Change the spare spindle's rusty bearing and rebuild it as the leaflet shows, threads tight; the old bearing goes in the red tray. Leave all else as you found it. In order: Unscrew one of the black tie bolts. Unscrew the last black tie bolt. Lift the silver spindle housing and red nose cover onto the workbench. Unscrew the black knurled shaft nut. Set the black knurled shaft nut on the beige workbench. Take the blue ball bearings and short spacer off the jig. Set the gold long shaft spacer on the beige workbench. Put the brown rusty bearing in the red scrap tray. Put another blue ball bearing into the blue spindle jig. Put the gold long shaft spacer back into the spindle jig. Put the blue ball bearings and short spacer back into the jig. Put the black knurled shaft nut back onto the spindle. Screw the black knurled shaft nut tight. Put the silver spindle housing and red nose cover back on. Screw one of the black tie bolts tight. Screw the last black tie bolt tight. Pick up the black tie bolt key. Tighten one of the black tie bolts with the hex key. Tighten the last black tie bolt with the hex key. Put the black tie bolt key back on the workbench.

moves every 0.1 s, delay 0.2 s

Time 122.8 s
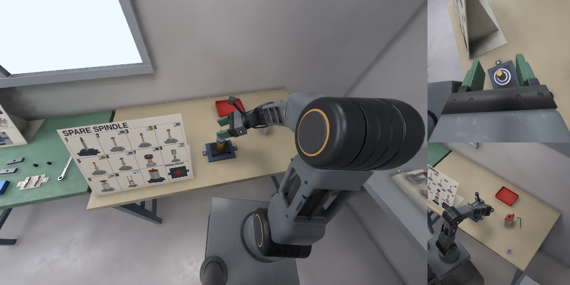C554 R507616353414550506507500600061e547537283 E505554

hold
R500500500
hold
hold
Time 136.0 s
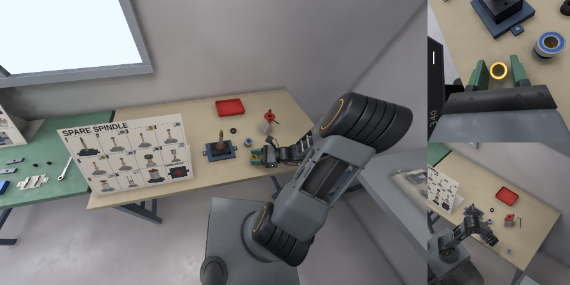C554 R548649340416550521524500597044e570548299 E505554

R484476505500498500500
R475484508500497500506
R464490512500495500500
R456493514500494500504
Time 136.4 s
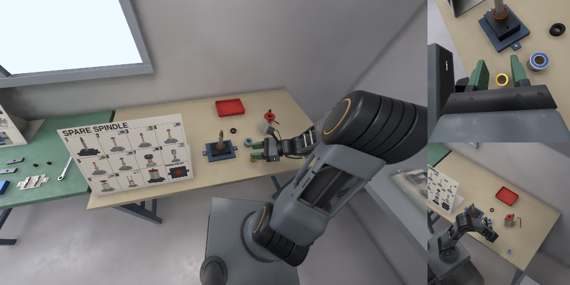C554 R544637341416550520523500597044e563541291 E505554

R452494516500494500500
R450494517500494500500
R458496514500495501500
R467498510500497501503
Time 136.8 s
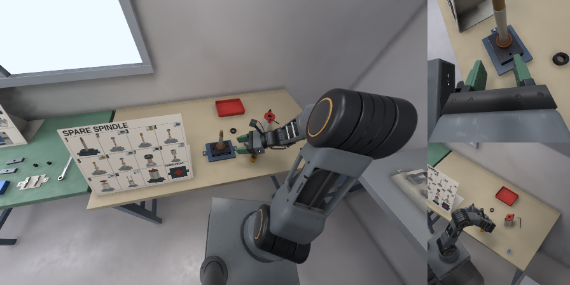C554 R526633347415551513515500599053e555540292 E505554

R475503508501498501500
R479508507501498500500
R487513505500498500500
R495516502
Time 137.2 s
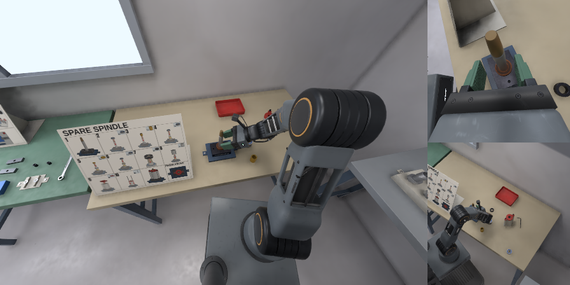C554 R511633352414550508509500600056e549542296 E505554

R499517500
R500515500
R500509500
hold
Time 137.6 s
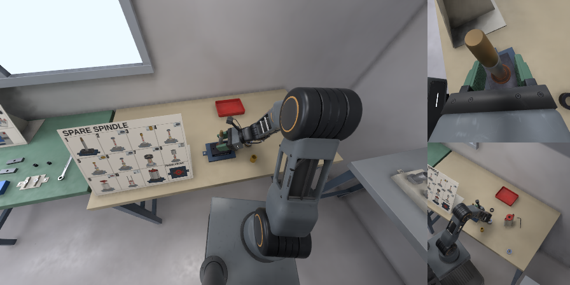C554 R507639353414550506507500600056e548545302 E505554

hold
R500500500500500500476
hold
hold
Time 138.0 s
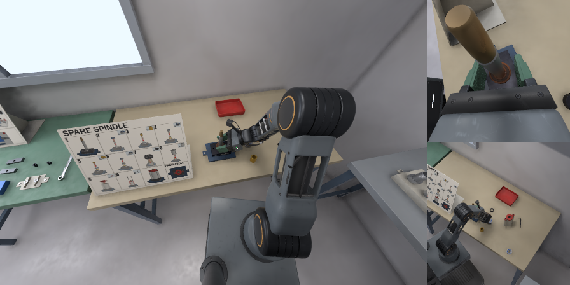C554 R507641353414550506507500600056e548546303 E505554

hold
hold
hold
hold
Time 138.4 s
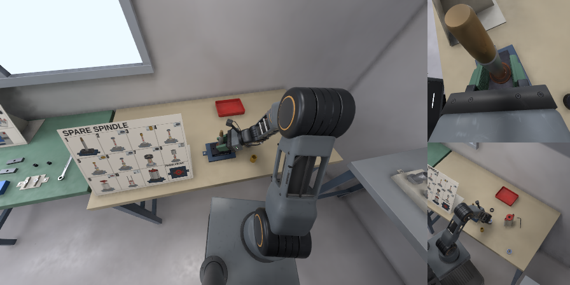C554 R507642353414550506507500600041e548546303 E505554

hold
R501486500
R501472500
R500462500
R500459501
R500457500
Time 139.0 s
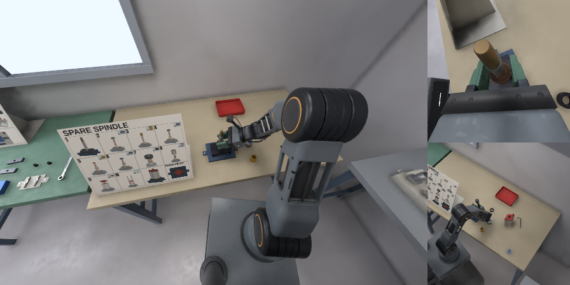C554 R507634353414550506507500600041e548543299 E505554

R500458501
R500461502500500500500
R501466503500501500500
R502475511500503499500
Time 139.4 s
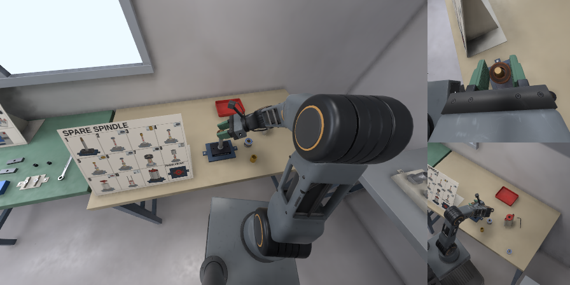C554 R507616353414550506507500600041e547537286 E505554

R504486520499504498500
R506500529498506497500
R508511536498508496500
R510518545498510495500
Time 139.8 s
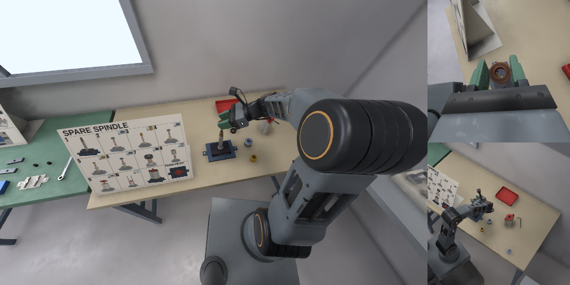C554 R509607359415552510512501599041e547536282 E505554

R512522552498512495500
R512524555498513494500
R512524555499513494500
R512525556499514495500
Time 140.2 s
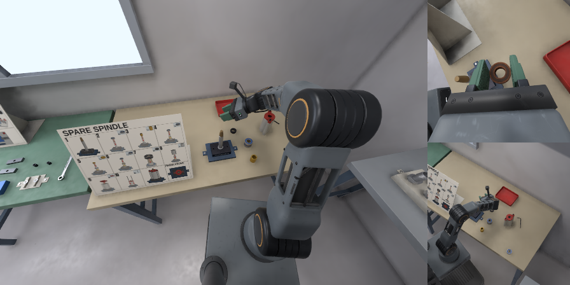C554 R513615379421559520526503596041e547541295 E505554

R513525556499514495500
R513524556499514495500
R513524555499514495500
R513524555499514496500
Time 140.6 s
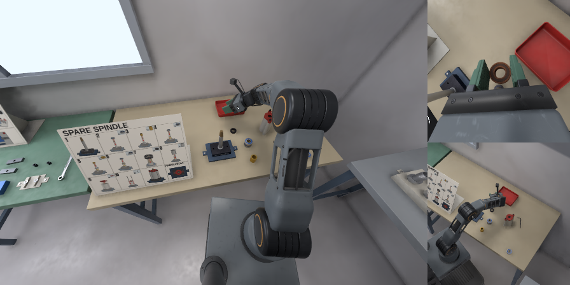C554 R519625403431565532545503589041e548551310 E505554

R513523555500514496500
R511521549501513496500
R509517539501511497500
R506510523
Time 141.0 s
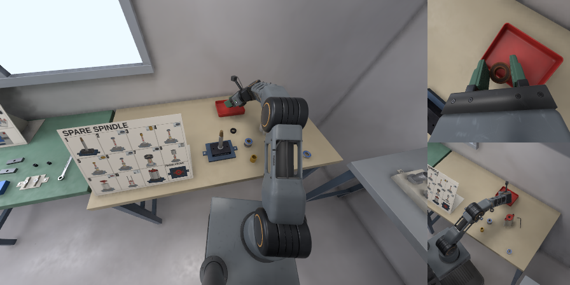C554 R524635426443570543561501579041e548567325 E505554

hold
R500499501500501500500
hold
hold
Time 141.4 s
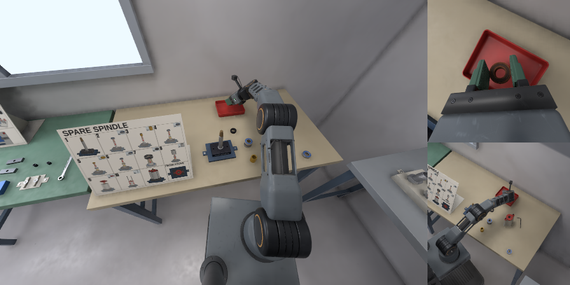C554 R526639434448571548567500574041e548577330 E505554

R499510502
R498520504
R498523505
R499518504
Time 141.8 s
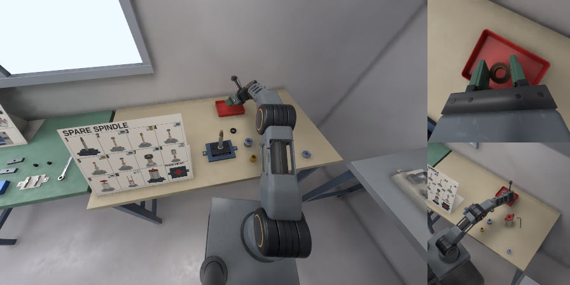C554 R526642435448571548568500574041e548578331 E505554

R500514502
R500511501
R500506500
hold
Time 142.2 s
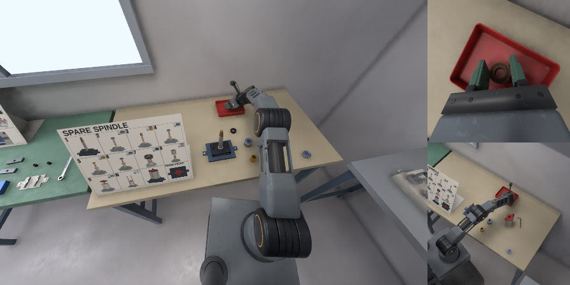C554 R525649437448571548568500574041e548584333 E505554

hold
R500501500500500500513
hold
hold
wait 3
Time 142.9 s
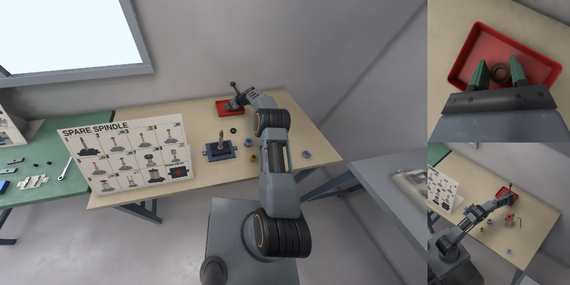C554 R525650437448570548568500574042e548584334 E505554

hold
hold
R500488500
R500475499
R502468496
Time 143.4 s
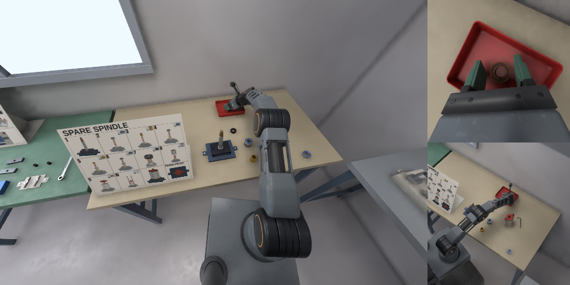C554 R525650437448571548568500574054e548585334 E505554

R504470493500501500500
R509474487501502500500
R513479479501503500500
R519484470501504501500
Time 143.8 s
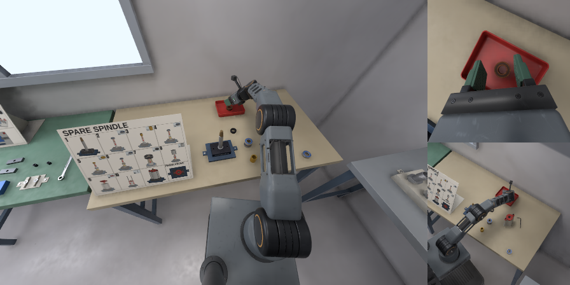C554 R526639435448571548568500573054e548577330 E505554

R523486463501505501500
R527485456502506501500
R530484451502507501500
R532484448502507501500
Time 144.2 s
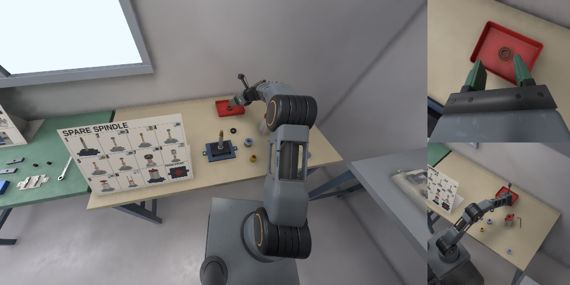C554 R534631423451569553572499569054e551561320 E505554

R532484449502506501500
R533485450502507501500
R534487450502507501503
R538489451502507501500
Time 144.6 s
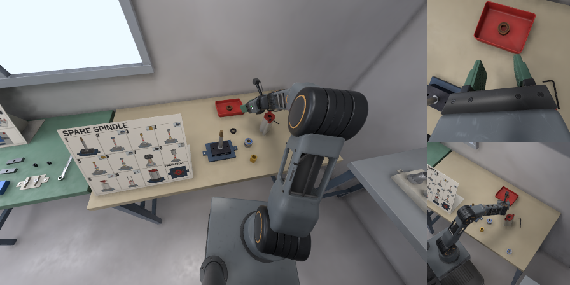C554 R547624401455566561579498561054e554545301 E505554

R540491453502507502500
R544495455503508502500
R546499459503508502500
R549503462503508502500
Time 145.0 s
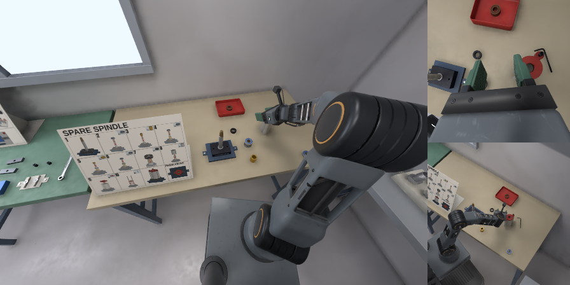C554 R563619380461562568586497552054e555537284 E505554

R552507466503508502500
R554512472503508502500
R556516475503508502500
R554517480503508502500
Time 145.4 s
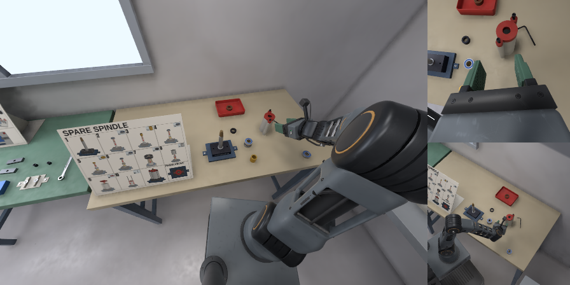C554 R583620363468558575591497541057e558536276 E505554

R550516482503507502500
R541514486503505502500
R532513489502504501500
R526515491501504501500
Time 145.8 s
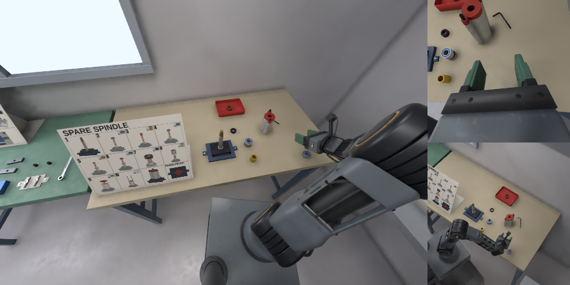C554 R606626353475553581595499530057e570539278 E505554

R522518492501503501500
R515525495501502501500
R507529498501501500500
R502528499
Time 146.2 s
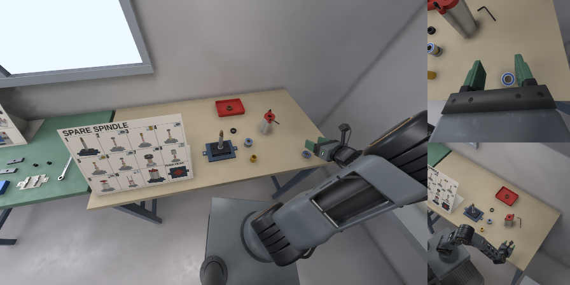C554 R617633349478550583597500525057e580544280 E505554

R500522500
R500513500
hold
hold
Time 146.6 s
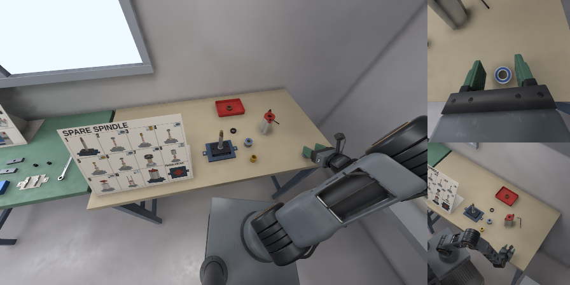C554 R619644348479550584597500525057e588550284 E505554

hold
hold
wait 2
R501507501
R501513501
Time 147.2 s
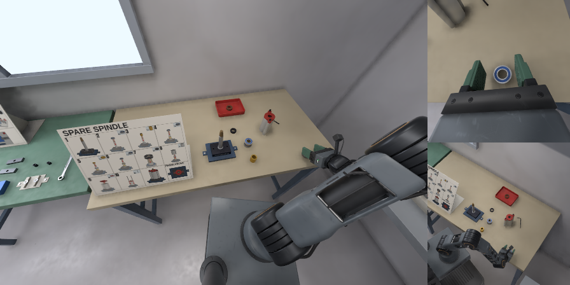C554 R619645348479550584597500525057e588550284 E505554

R501515501
R501513500
R500508500
hold
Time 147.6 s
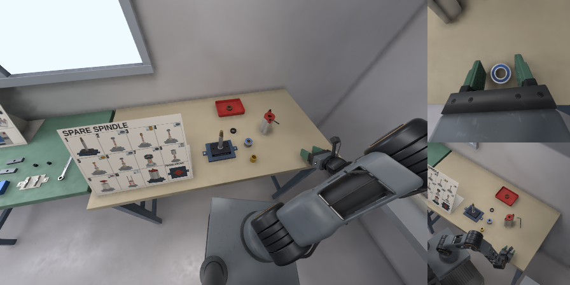C554 R620650349479550584597500525057e591553285 E505554

hold
R500500500500501500475
hold
R500500500500500500500
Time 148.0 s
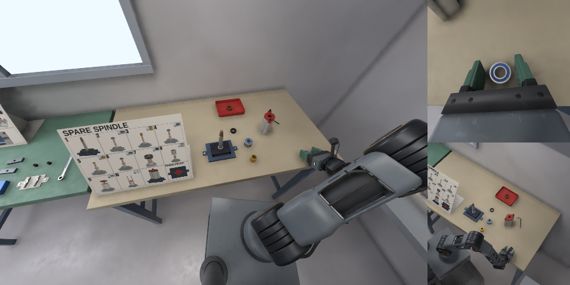C554 R620652349479550584597500524057e592554286 E505554

hold
hold
hold
hold
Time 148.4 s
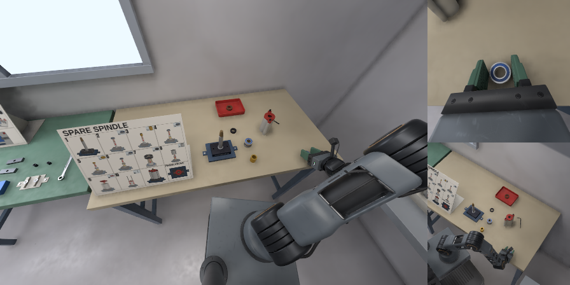C554 R620652349479550584597500524042e592554286 E505554

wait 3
R500489500
R499478500
R495474500499498499500
R489475501499496499500
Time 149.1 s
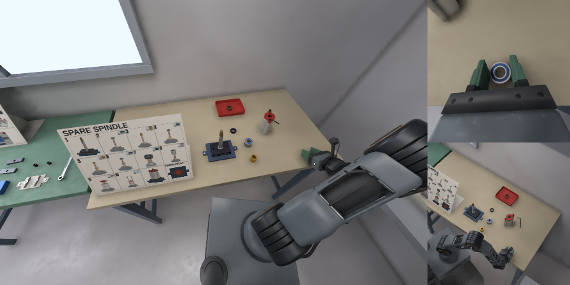C554 R620650349479550584597500524041e591553285 E505554

R482480501499494500500
R475485501498492500500
R465485502498489499500
R453484503497486498500
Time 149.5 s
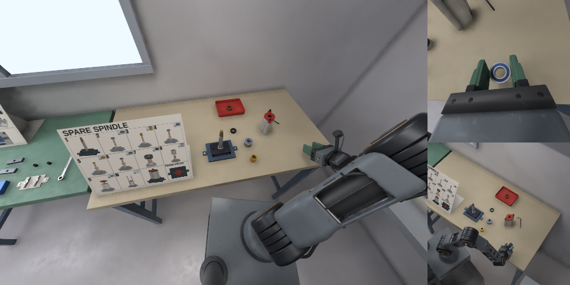C554 R615640349475551582596499529041e584547282 E505554

R445482503497483498500
R442481502497481498500
R441481502498480499500
R441481502498480500500
